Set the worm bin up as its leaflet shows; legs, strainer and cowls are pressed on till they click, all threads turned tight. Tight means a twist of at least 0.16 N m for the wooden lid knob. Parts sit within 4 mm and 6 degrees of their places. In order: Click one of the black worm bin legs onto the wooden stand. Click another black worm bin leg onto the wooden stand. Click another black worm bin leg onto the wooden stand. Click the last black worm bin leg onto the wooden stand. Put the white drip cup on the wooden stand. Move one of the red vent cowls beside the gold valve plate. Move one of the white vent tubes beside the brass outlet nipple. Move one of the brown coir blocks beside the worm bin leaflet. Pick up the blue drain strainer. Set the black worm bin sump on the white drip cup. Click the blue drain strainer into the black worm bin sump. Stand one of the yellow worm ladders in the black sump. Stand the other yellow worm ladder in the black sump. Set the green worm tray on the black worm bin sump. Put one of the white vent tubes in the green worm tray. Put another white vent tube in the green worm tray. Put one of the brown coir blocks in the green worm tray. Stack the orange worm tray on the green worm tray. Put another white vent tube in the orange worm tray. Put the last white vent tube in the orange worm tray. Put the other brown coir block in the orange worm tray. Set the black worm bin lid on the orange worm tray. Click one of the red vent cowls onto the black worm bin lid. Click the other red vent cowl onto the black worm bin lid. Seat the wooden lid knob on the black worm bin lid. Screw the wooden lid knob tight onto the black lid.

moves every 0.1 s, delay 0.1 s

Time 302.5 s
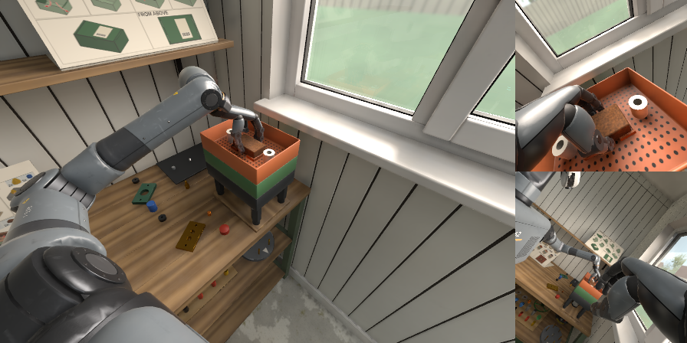C542 R584544269456582537438443553024t516526624i525567624m506567625r487540566e614585184 L495590381515598485429501430047t517487624i526423625m506423625r486457556e409574313 E530542

Lt500501500i500499500m500499500
Lt500501500i500498500m500498500
L500498500t500502500i500498500m500498500
L500490500t500506500i501493500m500493500r500501503
L500480500t500507500i501491500m500491500r500502506
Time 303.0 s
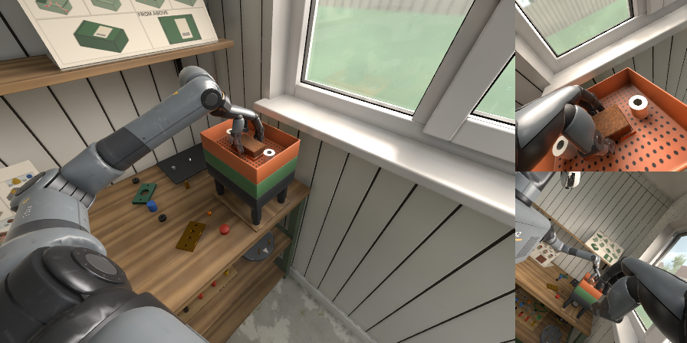C542 R584544269456582537438443553024t516526624i525567624m506567625r487540566e614585184 L495589381515598485429501430053t517490624i527420625m506420625r486457556e409573313 E530542

L500470500t500505500r500503507
L500465500t500501500r500502506
L500469500r500501504
L500478500r500500503
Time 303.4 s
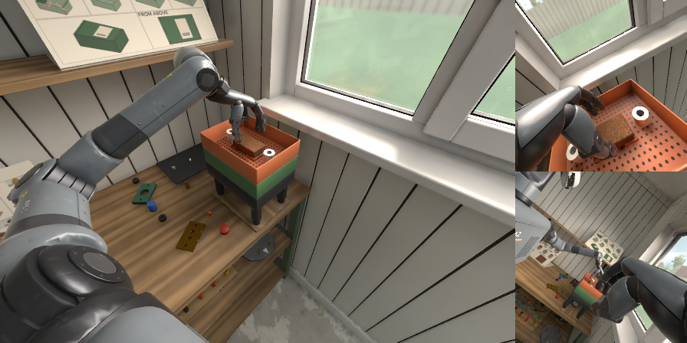C542 R584544269456582537438443553024t516526624i525567624m506567625r487540566e614585184 L495576381516598486429501430066t517495624i527412625m506412625r487460564e411568317 E530542

L500489500
hold
L499500500
hold
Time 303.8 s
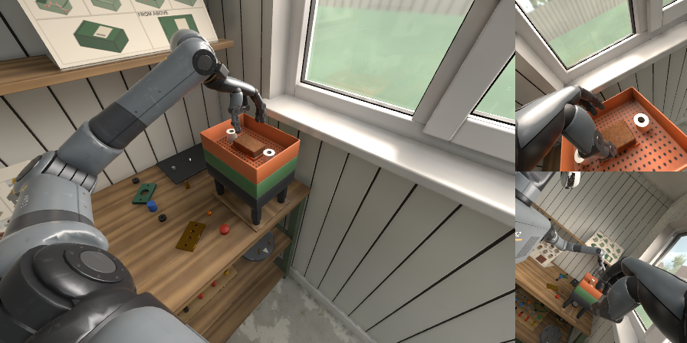C542 R584544269456582537438443553024t516526624i525567624m506567625r487540566e614585184 L495572381516598485429501430066t517495624i527412625m506412625r487460567e411567317 E530542

hold
Lt500502500i500497500m500505498
Lt500507500i501492500m500520490
Lt500513499i501488500m500538471
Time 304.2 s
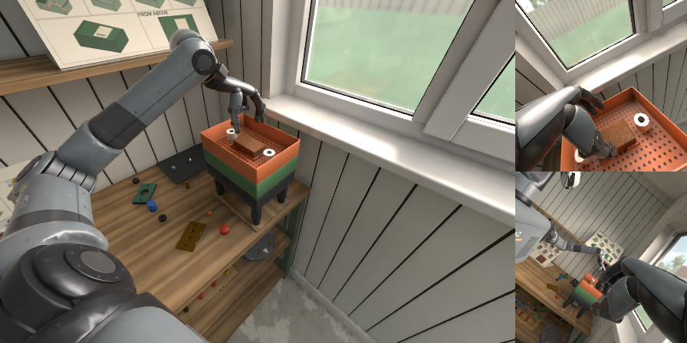C542 R584544269456582537438443553024t516526624i525567624m506567625r487540566e614585184 L495572381516598485429501430066t517499624i528406625m506427618r487460567e411567317 E530542

Lt500515498i501487499m500536457
Li501491498m500520463
Lt500506499m500506480
Lm500501493
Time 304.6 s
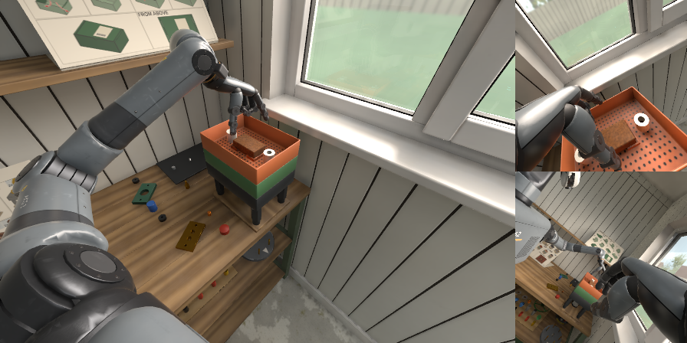C542 R584544269456582537438443553024t516526624i525567624m506567625r487540566e614585184 L495572381516598485429501430070t516512622i529395624m506456577r487460567e411567317 E530542

hold
L498500501500499500500t500498501i499508502
L489501508501495501500t501492502i499513502
L477503516502489502500t501488502i499515499
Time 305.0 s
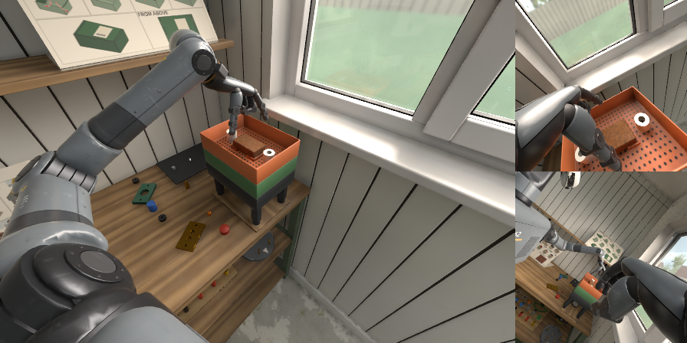C542 R584544269456582537438443553024t516526624i525567624m506567625r487540566e614585184 L493572382515598486431501428065t517511623i528402625m506456575r487460567e410567317 E530542

L462504523504483504500t500487501i499511495
L452505527506478505500i500510489
L448507528507477506500i499512486
L448511527508478507500t500497495i499511489
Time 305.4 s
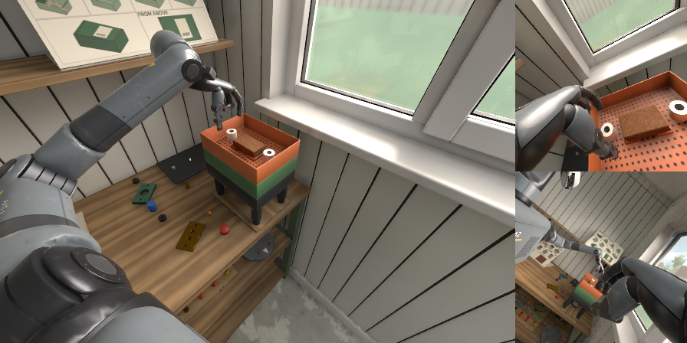C542 R584544269456582537438443553024t516526624i525567624m506567625r487540566e614585184 L474575394511599498455503411042t517497624i527420614m506456575r487460567e404565311 E530542

L450521524509480506500t500492490i499510495
L454531521509482504500t500489485i499509499
L458539519508485502500t500490488i499505500
L459543517507488501500t500491493i499504500
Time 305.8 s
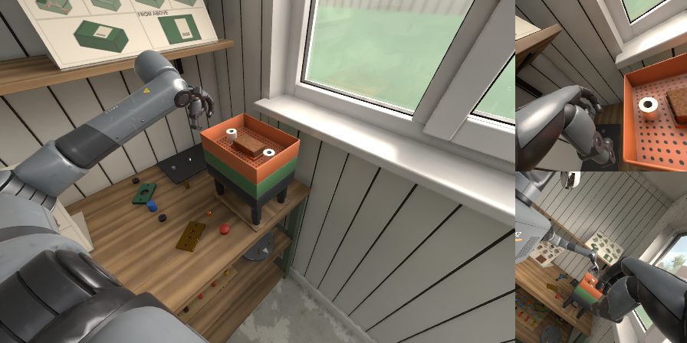C542 R584544269456582537438443553024t516526624i525567624m506567625r487540566e614585184 L454586404504599512479513403025t517485610i526431609m506456575r487460567e398570303 E530542

L460546516505491501500t500491498
L462544516502495501500t500495499i500502500
L462545518499498500500t500497500
L462545519498499500500t500498500
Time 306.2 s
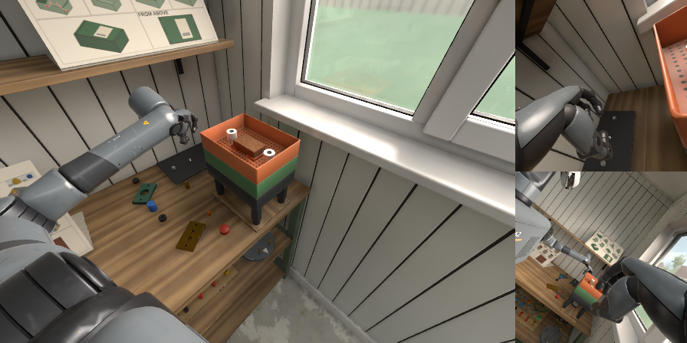C541 R584544269456582537438443553024t516526624i525567624m506567625r487540566e614585184 L437606411503599515488516402016t517477608i526434609m506456575r487460567e398578298 E530542

L463544521496498501500t500497500
L467544523495496501500t500499499i500502499
L480539527494490500500t501496498i500505498m500500498r500500498
L495532529493484500500t500499500i500501500m500501500r500499500
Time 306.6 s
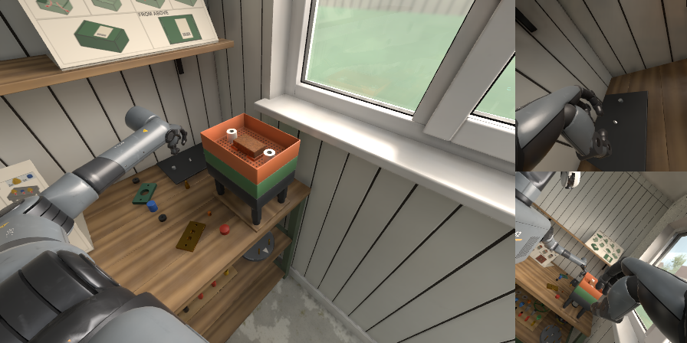C541 R584543269456582537438443553024t516526624i525567624m506567625r487540566e615585184 L423624421502600508496508400012t517475607i526436608m506456574r487460566e405582305 E530542

L507524528494481501500i500498501m500500501r500500501
L513520524495482501500m500500501r500500501
L510517517497486501500
L504514511499491501500
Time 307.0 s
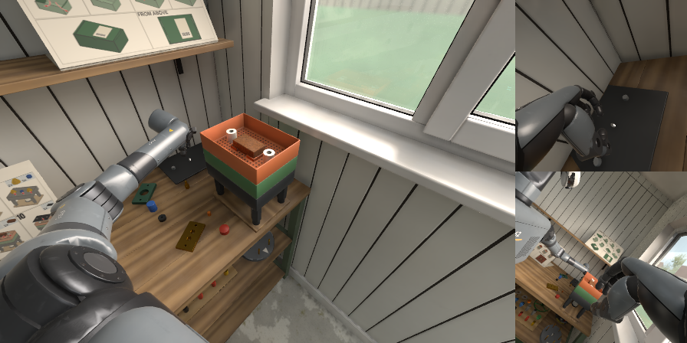C542 R584544269456582537438443553024t516526624i525567624m506567625r487540566e614585184 L425634431501600500520499402012t517474608i526434609m506456575r487460567e420585317 E530542

L501508505t500499500
L500502501
hold
hold
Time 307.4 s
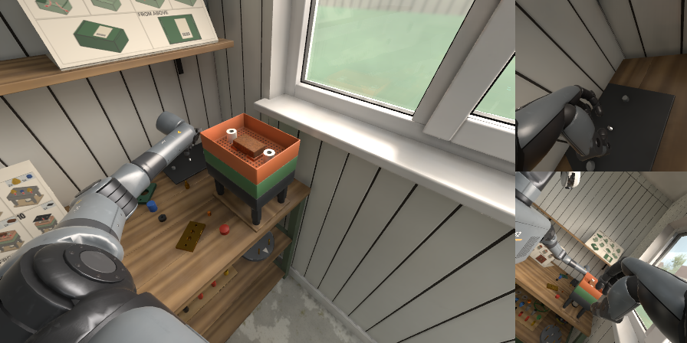C542 R584544269456582537438443553024t516526624i525567624m506567625r487540566e614585184 L426636432500600500524500403011t517473608i526434609m506456575r487460567e423585319 E530542

L498513503501499500500
L495526505
L495526504501499500500
L497518503
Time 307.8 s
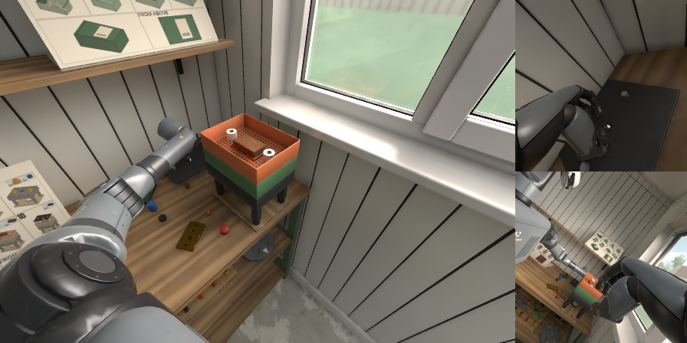C542 R584544269456582537438443553024t516526624i525567624m506567625r487540566e614585184 L424644434500600501525500403011t517473608i526434609m506456575r487460567e427587320 E530542

L499512500
L500506499
hold
L500501500
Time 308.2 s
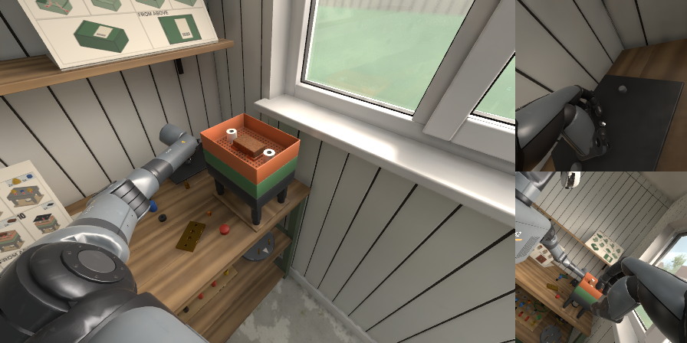C541 R584544269456582537438443553024t516526624i525567624m506567625r487540566e614585184 L424648434500600501525501403011t517473608i526434609m506456575r487460567e429588320 E530542

hold
hold
hold
L500501500
L500503500
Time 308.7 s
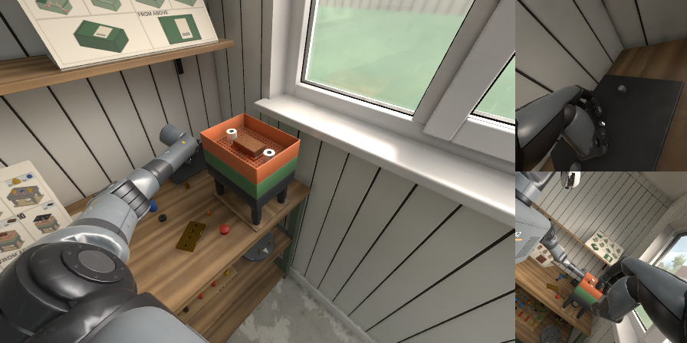C542 R584544269456582537438443553024t516526624i525567624m506567625r487540566e614585184 L424648434500600501525501403011t517473608i526434609m506456575r487460567e429588320 E530542

L500505500
L500504500
L500500500
Lt500501500
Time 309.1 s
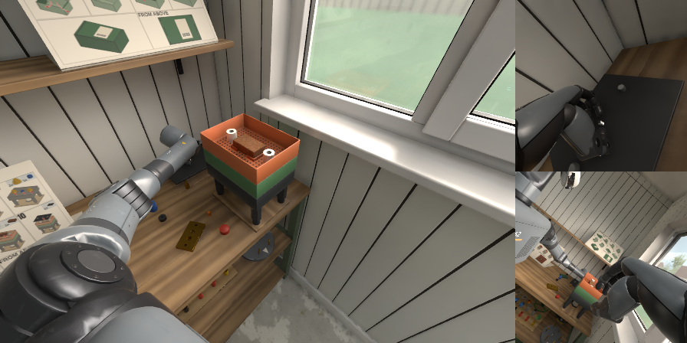C541 R584544269456582537438443553024t516526624i525567624m506567625r487540566e614585184 L424649434500600501525501403011t517473607i526434609m506456575r487460567e429588321 E530542

hold
hold
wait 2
Lt500495500i500505500
hold
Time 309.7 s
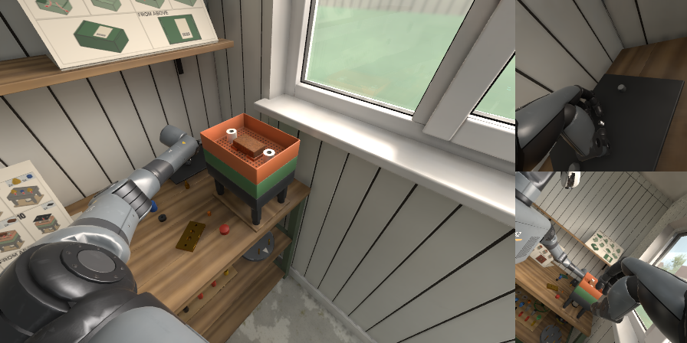C542 R584544269456582537438443553024t516526624i525567624m506567625r487540566e614585184 L424649434500600501525501403010t517473607i526435609m506456575r487460567e429588320 E530542

Li500505500
Li500505500
Lt500499500i500505500
Lt500499500i500505500
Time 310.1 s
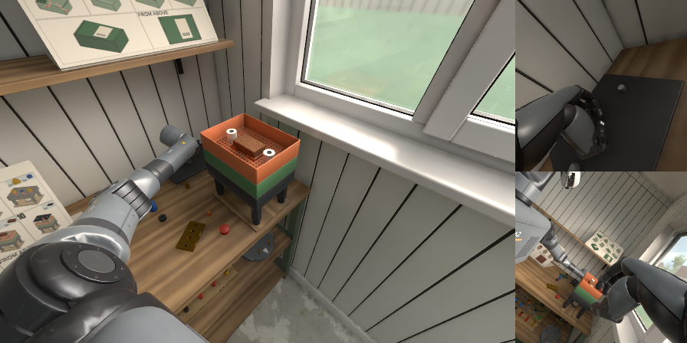C542 R584544269456582537438443553024t516526624i525567624m506567625r487540566e614585184 L424649434500600501525501403003t518469607i525442609m506456575r487460567e429588320 E530542

Lt500497500i500505500
Lt500496500i500505500
Lt500496500i500499500
Lt500500499i500501499
Lt501497498i500505497m500500498r500500498
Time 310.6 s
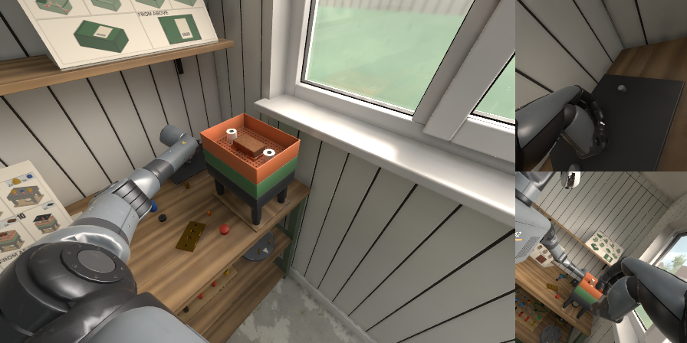C541 R584544269456582537438443553024t516526624i525567624m506567625r487540566e614585184 L424649434500600501525501403000t517466607i525446609m506456575r487460567e429588320 E530542

Lt501494497i499508496m500500497r500500497
Lt501493497m500500497r500500497
Lt501492497i500507496m500500497r500500497
Lt501495499i500505498m500500497r500500497
Lt501497499i500504498m500500497r500500497
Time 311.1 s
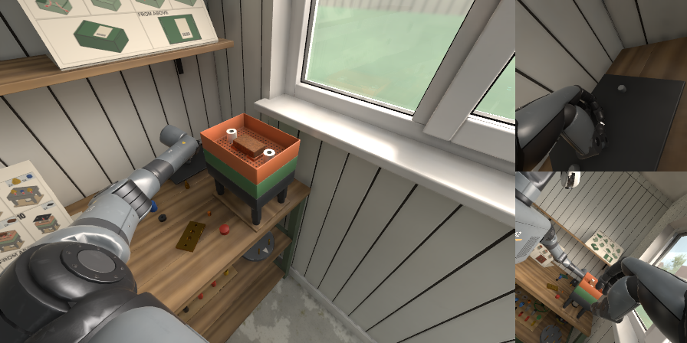C542 R584544269456582537438443553024t516526624i525567624m506567625r487540566e614585184 L424649434500600501525501403000t517465607i524447609m506456571r487460563e429588320 E530542

Lm500500497r500500497
L500500500m500500497
Lm500500497r500499498
hold
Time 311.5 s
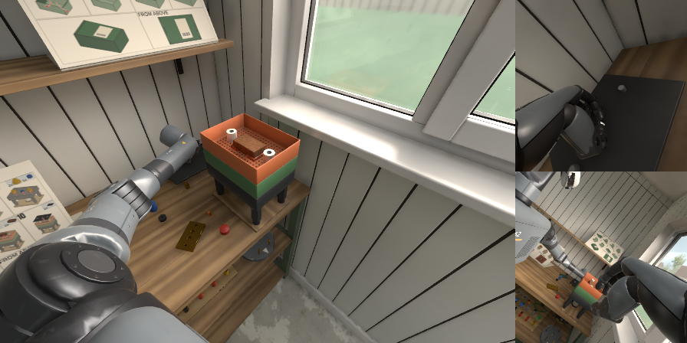C542 R584544269456582537438443553024t516526624i525567624m506567625r487540566e614585184 L424649434500600501525501403000t517466607i524447609m506456567r487460559e429588320 E530542

Lm500499498r500499499
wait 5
Lt500498499i500502499
Lt500501500i500501500
Li500499500
Lt500502500i500498500
Lt500502500i500497500
Lt500503500i500497500
Lt500509501i501489500m500501504r500501503
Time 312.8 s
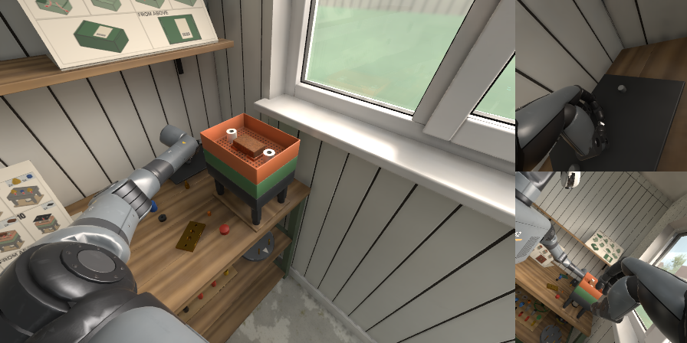C542 R584544269456582537438443553024t516526624i525567624m506567625r487540566e614585184 L424649434500600501525501403002t517468607i525445609m506455565r487458558e429588320 E530542

Lt500508500m500500506r500501505
Lt500506500m500500506r500501506
Lm500500505r500500505
Lt500499500m500501504
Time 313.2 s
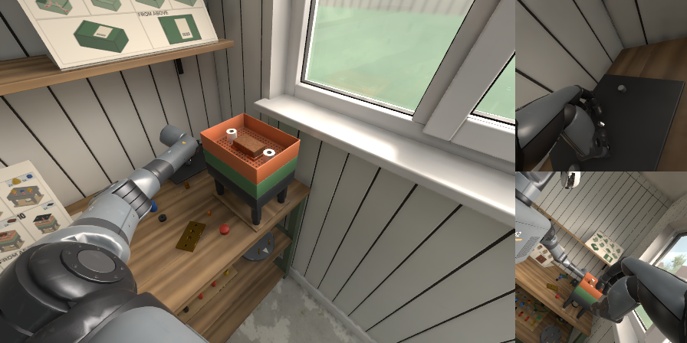C542 R584544269456582537438443553024t516526624i525567624m506567625r487540566e614585184 L424649434500600501525501403015t517476607i526434609m506456571r487460564e429588320 E530542

Lt500497500r500500502
Lm500500502
Li500502499
Lt501496499i500504498m500500498r500500498
